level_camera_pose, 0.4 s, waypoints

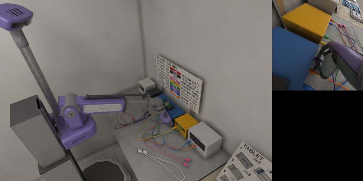R 152 1070 1020, 15 93 33, 39 26 -89, 0, tips 15 38 104, 21 57 104, 7 32 70, -8 28 64, -17 31 57. Base. Camera 1098, -7 57 82, 99 12 0
R538767505515593533539526411000t500500500i500500500m500500500r500500500l500500500 B500500500

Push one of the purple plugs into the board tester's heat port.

R538768505514593533539526411000t500499500i498503501l500500501
